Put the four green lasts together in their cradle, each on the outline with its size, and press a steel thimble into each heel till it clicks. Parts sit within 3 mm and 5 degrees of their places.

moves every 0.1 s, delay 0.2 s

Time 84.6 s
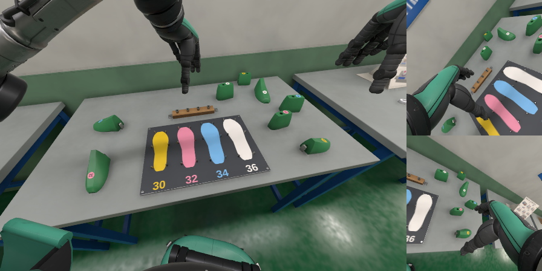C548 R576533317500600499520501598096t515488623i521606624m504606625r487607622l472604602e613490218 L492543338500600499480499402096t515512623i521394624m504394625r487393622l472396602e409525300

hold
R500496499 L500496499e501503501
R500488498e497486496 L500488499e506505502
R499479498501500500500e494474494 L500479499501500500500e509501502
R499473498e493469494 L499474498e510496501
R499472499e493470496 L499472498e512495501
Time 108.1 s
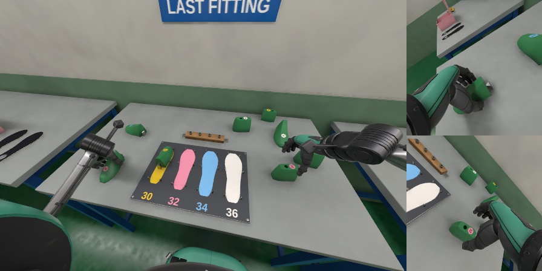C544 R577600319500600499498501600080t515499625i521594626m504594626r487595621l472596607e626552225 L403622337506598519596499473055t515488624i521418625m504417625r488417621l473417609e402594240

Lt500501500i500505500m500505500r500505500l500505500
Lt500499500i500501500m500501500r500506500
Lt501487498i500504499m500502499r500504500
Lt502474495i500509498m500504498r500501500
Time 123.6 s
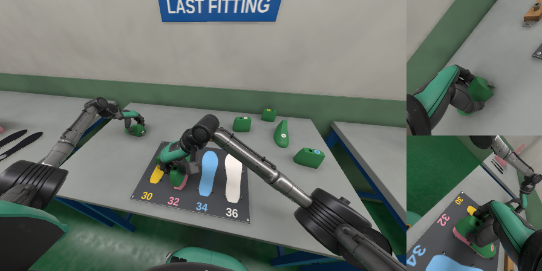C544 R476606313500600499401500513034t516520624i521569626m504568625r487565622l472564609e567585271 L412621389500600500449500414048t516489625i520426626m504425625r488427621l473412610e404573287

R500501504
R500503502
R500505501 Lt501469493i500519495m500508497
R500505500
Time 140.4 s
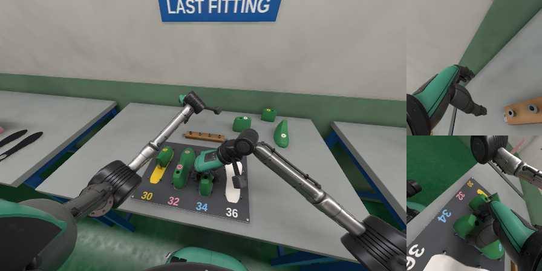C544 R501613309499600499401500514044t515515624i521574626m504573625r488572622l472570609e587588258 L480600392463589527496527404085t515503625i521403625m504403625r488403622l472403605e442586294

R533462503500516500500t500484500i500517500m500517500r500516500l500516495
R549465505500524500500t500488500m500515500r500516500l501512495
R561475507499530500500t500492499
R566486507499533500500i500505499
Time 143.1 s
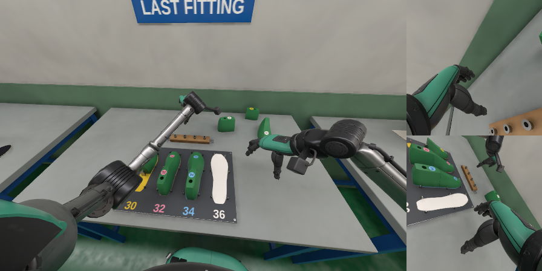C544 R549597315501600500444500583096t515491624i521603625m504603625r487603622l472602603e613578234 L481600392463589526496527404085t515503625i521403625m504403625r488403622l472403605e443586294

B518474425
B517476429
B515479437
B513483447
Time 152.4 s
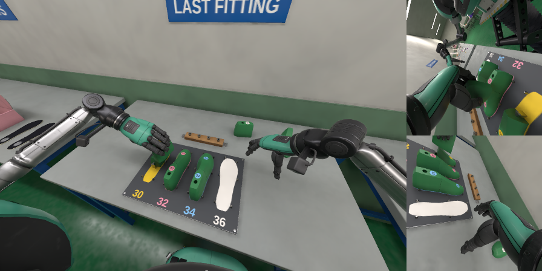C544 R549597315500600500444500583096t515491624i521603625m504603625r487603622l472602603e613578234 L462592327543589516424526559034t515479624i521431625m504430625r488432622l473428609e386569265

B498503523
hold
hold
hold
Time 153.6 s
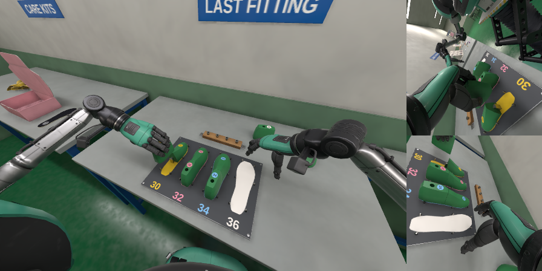C544 R549597315500600500444500583096t515491624i521603625m504603625r487603622l472602603e613578234 L462593326543589516424526559034t515479624i521431625m504430625r488432622l473428609e386569264

L499524499
L500519500500499500500
L500513500t501470491l500501500
hold
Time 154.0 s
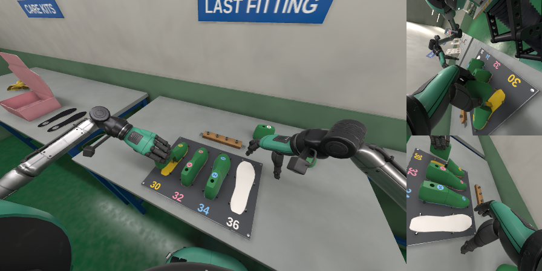C544 R549597315500600500444500583096t515491624i521603625m504603625r487603622l472602603e613578234 L461604326541589518422524558034t515479624i521431625m504430625r488432622l473428609e386572262

L500501500
hold
hold
hold
hold
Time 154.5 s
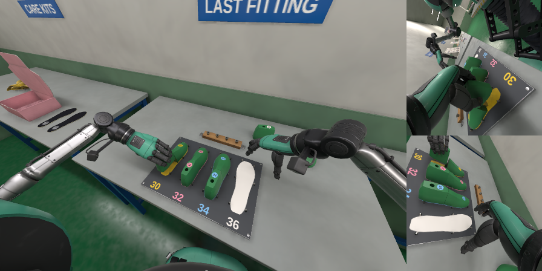C544 R549597315500600500444500583096t515491624i521603625m504603625r487603622l472602603e613578234 L461607326541590518422524558034t515479624i521431625m504430625r488432622l473429609e387573261

hold
L499498500
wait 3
L501500500
L501500502
L502500503
L502501504501499501500
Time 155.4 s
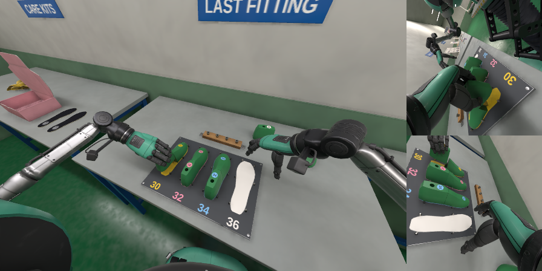C544 R549597315500600500444500583096t515491624i521603625m504603625r487603622l472602603e613578234 L461607326541590518422524558034t515479624i521431625m504430625r488432622l473429609e387573261

L502502503
L501503501
L501504500
L500505500
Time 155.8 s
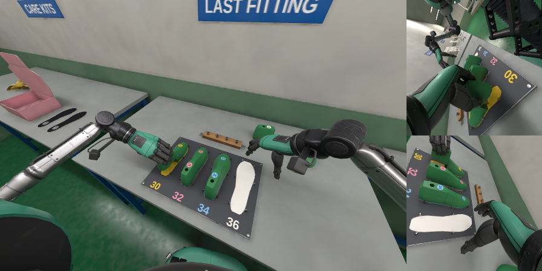C544 R549597315500600500444500583096t515491624i521603625m504603625r487603622l472602603e613578234 L461608328540590519421523557034t515479624i521431625m504430625r488432622l473429609e387573262

L500505500
L500506500
L500506500
L500505500
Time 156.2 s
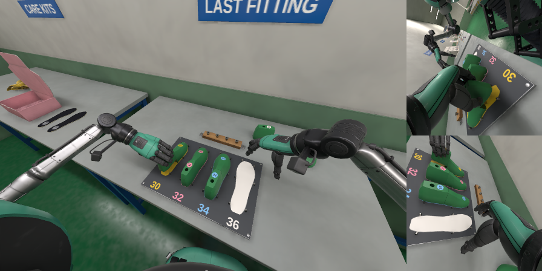C544 R549597315500600500444500583096t515491624i521603625m504603625r487603622l472602603e613578234 L462610328540590519421523557034t515479624i521431625m504430625r488432622l473429609e388574262

L500505500
L500505500
L500505499
L500505499
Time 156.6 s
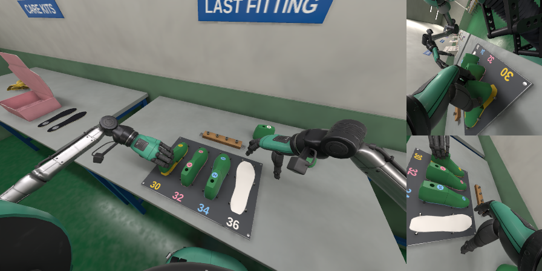C544 R549597315500600500444500583096t515491624i521603625m504603625r487603622l472602603e613578234 L462612328540590519421523557034t515479624i521431625m504430625r488432622l473429609e388575262

L500505500
L500505500
L500505500
L500504500
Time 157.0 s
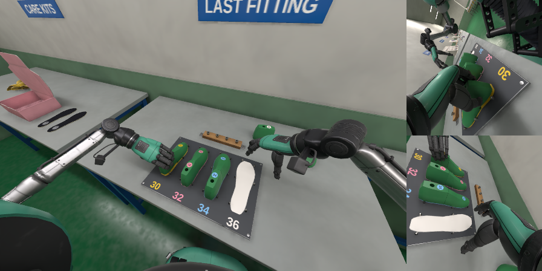C544 R549597315500600500444500583096t515491624i521603625m504603625r487603622l472602603e613578234 L462615328540590519421523557034t515479624i521431625m504430625r488432622l473429609e389576262

L500503500
hold
hold
R504500502500504500500t500503501i499496501r500496500l500497502 Lt501484497i499508498m501504499r500502499
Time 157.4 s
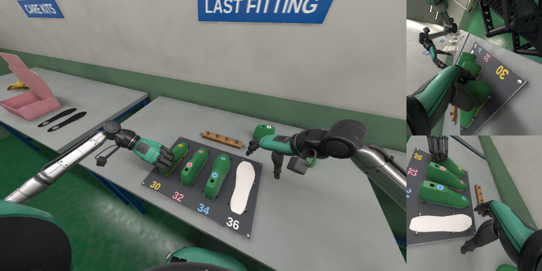C544 R549597315500600500444500583096t515491624i521603625m504603625r487603622l472602603e613578234 L462617328540590519421523557034t515479624i521431625m504430625r488432622l473429609e389577262

R509501505500510501500t500507502i499495502m500498500 Lt501500500i500501500m500501500r500501500
R517502508499519501500t500502500i500496500r500500499l500499501 Lt500501500i500499500m500499500r500499500l500499500
R524503512499526502500t500502500i500499500m500499500r500499500l500499500 Lt500501500i500498500m500498500r500498500l500498500
R529503514499531502500t500510502i500495501m500497501r500499500 Lt500501500i500498500m500497500r500497500l500497500
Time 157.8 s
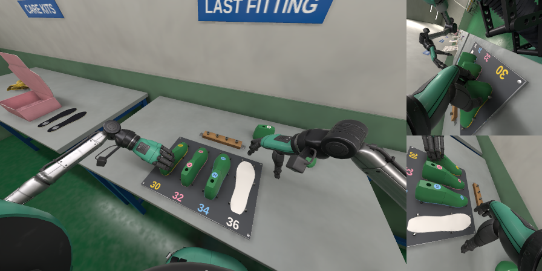C544 R550597316500600500449500586093t515494625i521600626m504602625r487600622l472600605e613578234 L462617328540590519421523557035t516480625i521431625m504430625r488431622l473429609e389577262

R531503515500533502500t499500500i500501500m500499500 L500500500t500502500i500497500m500497500r500497500l500496500
R531503515500534502500t500506501i500496500m500498500 L500495500t500507500i500492500m500492500r500490500l500492500
R531503515500534502500t500510501i500494501m500497500 L500488500t500511500i500487500m500488500r500486500l500487500
R531503515500534502500t500496498i500502499m500499499 L500478500t500512500i500485500m500486500r500484500l500488500
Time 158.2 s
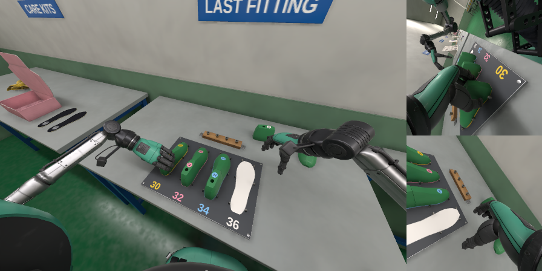C544 R561599321497600499488500599083t515500626i521596627m504599626r487599622l473596607e613579232 L462617328540590519421523557040t515483625i521428626m504427625r488429622l473426609e389577262

R531503515501534502500t500496499i500502500m500499500 L500471500e494488505
R531503515501534502500t500490498i500505499m500501500 L500467500
R531503515501534502500m500501500 L500467500l500497499
R531503515502535501500 L500475500
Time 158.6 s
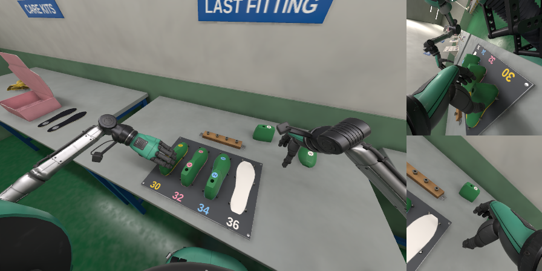C544 R574600327493600502536500593082t515500625i521596626m504598625r487599622l473596607e610582234 L462609328540590519421523557067t515495625i521412626m504412625r488412622l473412609e388574262

R530504514502535501500 L500483500
R530503514502534501500
R530503515502534501500 L500497500
R530503515502534501500
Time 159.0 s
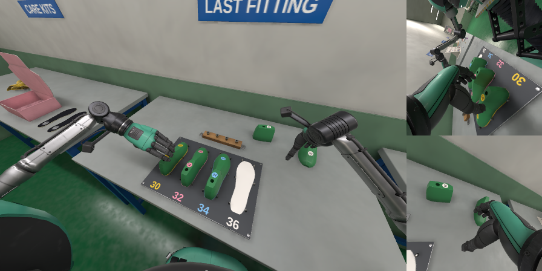C544 R587602333493599508576500565088t515495625i521598626m504599625r487599622l473596607e605585241 L461599328540590519421523557070t515496625i521411626m504411625r487410622l473409608e386570264

R530504515502534500500
R530503515502534500500e486494527
R530503515503534499500e486490529
R530503515503534499500
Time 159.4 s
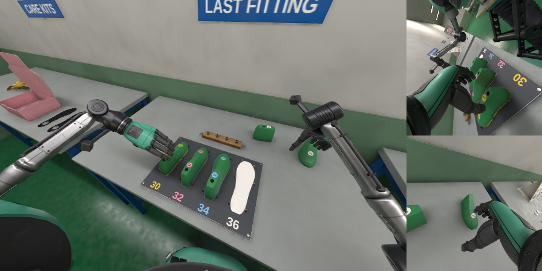C544 R600603340497599514598500522088t515495625i521598626m504599625r487599622l473596607e598586250 L461598328540590519421523557070t515496625i521411626m504411625r487410622l473409608e386570264

R529503515503534499500
R528503515502533499500
R525502514502530499500
R519501510502522499500
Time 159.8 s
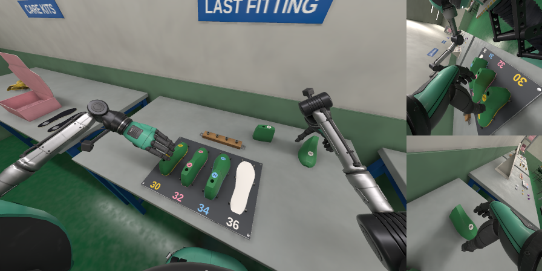C544 R613605346505598517596500473088t515495625i521598626m504599625r487599622l473596607e592581263 L461598328540590519421523557070t515496625i521411626m504411625r487410622l473409608e386570264

R512501506501514499500
R506500503501507499500
hold
hold
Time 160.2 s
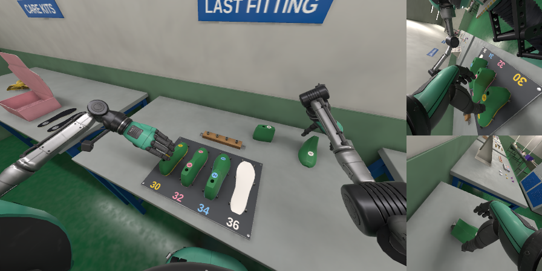C544 R622606350512598516582500443088t515495625i521598626m504599625r487599622l473596607e586573273 L461598328540590519421523557070t515496625i521411626m504411625r487410622l473409608e386570264

hold
R500505500t500502500i500499500m500497500r500498500l499497502
R500510500t500504500i500497500m500495500r500496500l499495502
R500518500499500500500t500504500i500497500m500495500r500496500
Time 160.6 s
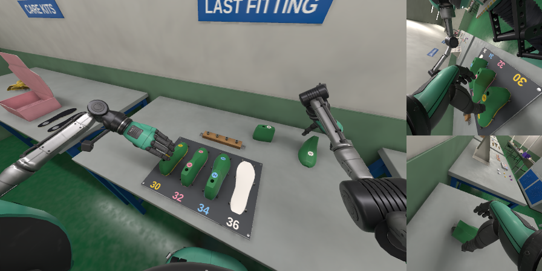C544 R622605351513598517581500441088t515495625i521598626m504599625r487599622l473596607e586572274 L461598328540590519421523557070t515496625i521411626m504411625r487410622l473409608e386570264

R500523500t500504500i500497500m500495500r500496500l500496501
R500526499t500504500i500497500m500495500r500496500l500493501
R499525499t500504500i500497500m500495500r500496500
R499520500t500504500i500497500m500495500r500495500l500495500
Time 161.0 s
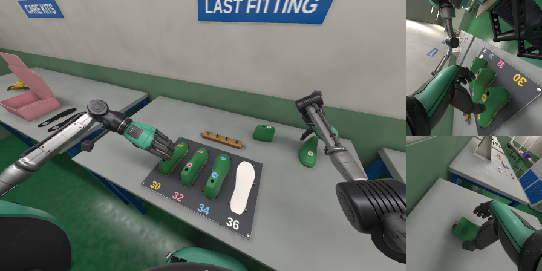C544 R622614350513598516581499441078t515500625i521594626m504592625r488594622l472589609e584573274 L461598328540590519421523557070t515496625i521411626m504411625r487410622l473409608e386570264

R499514500t500504500i500497500m500495500r500495500l500496500
R500506500t500504500i500497500m500495500r500495500l500496500
Rt500504500i500497500m500495500r500495500l500495500
Rt500504500i500497500m500495500r500495500l500496500
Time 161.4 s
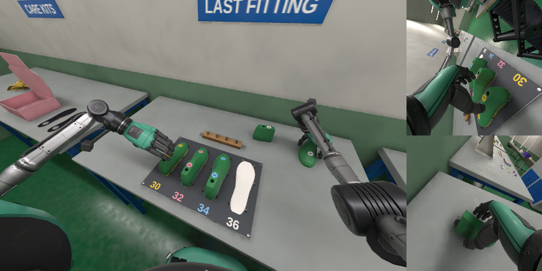C544 R622621350513598516581499441069t515505625i521591626m504587625r488589622l472582609e583575273 L461598328540590519421523557070t515496625i521411626m504411625r487410622l473409608e386570264

Rt500504500i500497500m500495500r500495500l500496500
Rt500504500i500497500m500495500r500495500l500495500
R500500500t500499500i500497500m500499500r500495500
Ri500497500m500501500r500501500l500495500
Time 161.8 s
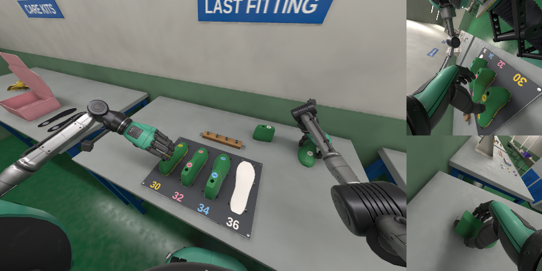C544 R622621350513598516581499441060t515509625i521587626m504581625r488583622l472577609e583575273 L461598328540590519421523557070t515496625i521411626m504411625r487410622l473409608e386570264

Ri500497500l500495500
Ri500496500l501500500
Rl501501500
Ri500496500
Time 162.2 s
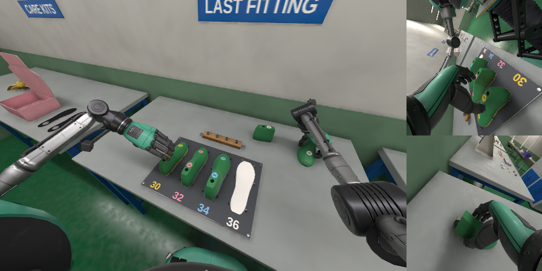C544 R622621350513598516581499441060t516507625i521583626m504581625r488583622l472572609e583575273 L461598328540590519421523557070t515496625i521411626m504411625r487410622l473409608e386570264

Ri500495500
Ri500495500
Ri500494500
Ri500498500l500502500
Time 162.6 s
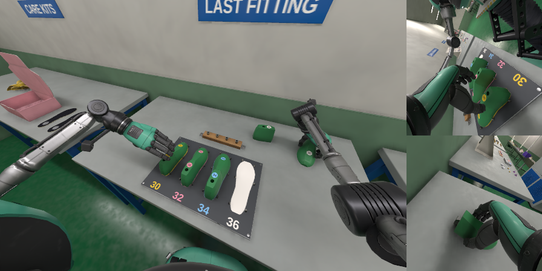C544 R622621350513598516581499441057t516507625i521578626m504581625r488583622l473573609e583575273 L461598328540590519421523557070t515496625i521411626m504411625r487410622l473409608e386570264

Rt500512500i500494499m500497500r500499500
Rt501524498i500489498m500494499r500497500l500501500
Rt502533494i500484496m500491498r500496499l500499500
Rt502530494i500483496m500493498r500496499l500499500
Rt502532493i500479495m500490498r500496499
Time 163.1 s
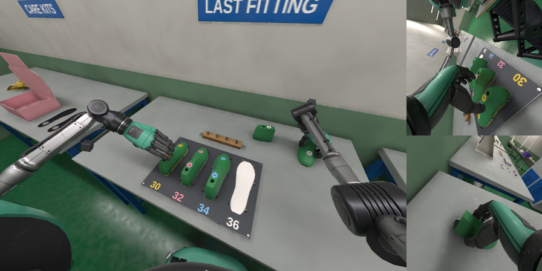C544 R622621350513598516581499441052t516510625i521576626m504579625r488582622l473575609e583575273 L461598328540590519421523557070t515496625i521411626m504411625r487410622l473409608e386570264

R500495499r500496500
R500488499
R498477499500497500500l500499500
R495469498500493500500
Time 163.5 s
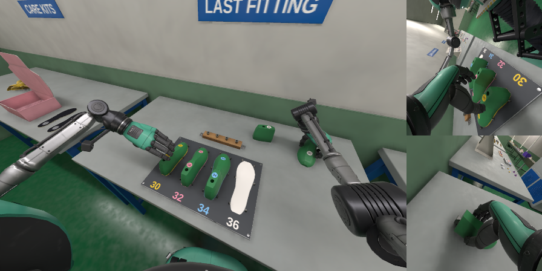C544 R622620350513598516581499441051t516511625i522576626m504579625r487580621l473574609e583575273 L461598328540590519421523557070t515496625i521411626m504411625r487410622l473409608e386570264

R487469494500485500500e516510483
R480475490500476500500e520516474
R475486487499469500500e521520467
R472494486499466501500e519519465
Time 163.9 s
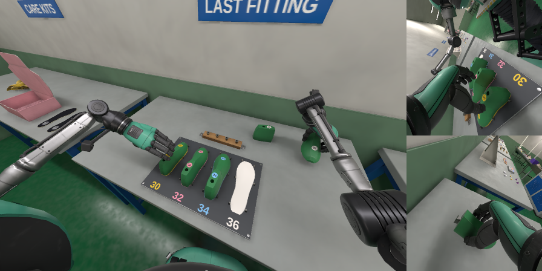C544 R618609349510598518589499454051t516511625i522576626m504579625r487580622l473573609e587577270 L461598328540590519421523557070t515496625i521411626m504411625r487410622l473409608e386570264

R470499486499464501500e519516464
R470499486499464500500e519511465
R471499486499464500500
R470499487499464501500
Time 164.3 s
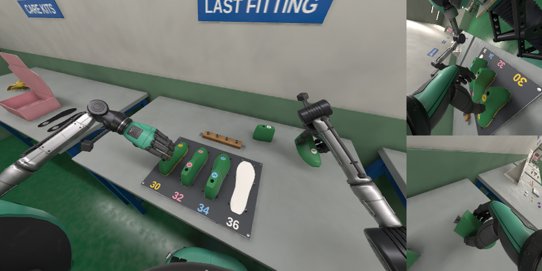C544 R606607344500598519600499502051t516511625i522576626m504579625r487580622l473573609e595585256 L461598328540590519421523557070t515496625i521411626m504411625r487410622l473409608e386570264

R470499487500464501500
R470500487500464500500
R471499487499463500500e518493473
R471499487499463500500t500531494r501496500l500499500e518490477
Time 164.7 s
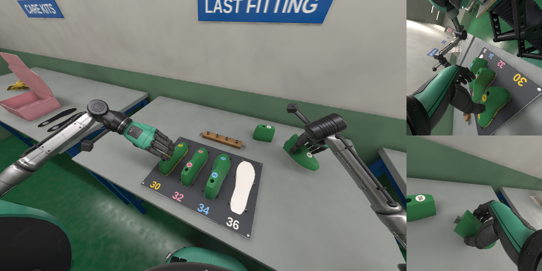C544 R595607339492598517589500545051t516511625i522576626m504579625r487580622l473573609e602587242 L461598328540590519421523557070t515496625i521411626m504411625r487410622l473409608e386570264

R471499488500464501500e516490480
R470499488500464501500e513491483
R470498488500464500500e512490487
R470498488500464500500e510489491
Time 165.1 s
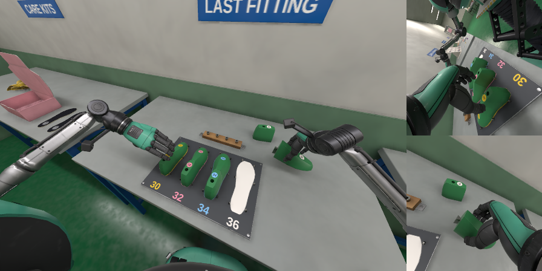C544 R581607332485598508550500587051t516511625i522576626m504579625r488580622l473573609e608584232 L461598328540590519421523557070t515496625i521411626m504411625r487410622l473409608e386570264

R470499488500464501500
R470498488500464501500
R469499488500464500500i498480495m501491498l500499500
R470499489500464500500
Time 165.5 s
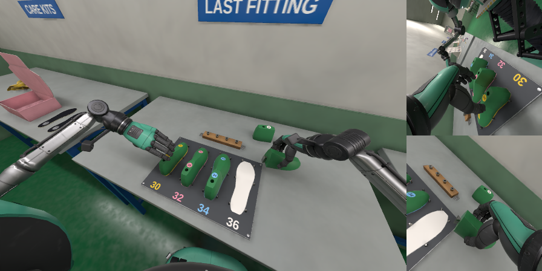C544 R568607327483598499500501600051t516511625i522576626m504578625r488580622l472572609e612580229 L461598328540590519421523557070t515496625i521411626m504411625r487410622l473409608e386570264

R470499489500464500500
R469498488500464501500
R469498488501464501500
R469499488501465501500
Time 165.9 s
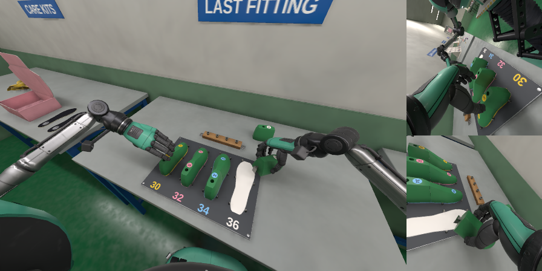C544 R555607321486599491451501587051t515511625i520576626m505578625r488579622l472572609e613579232 L461598328540590519421523557070t515496625i521411626m504411625r487410622l473409608e386570264

R471499489500467500500
R474499490500470500500
R481500493500478500500
R488503495500487500500t502532493r500496499l500499500
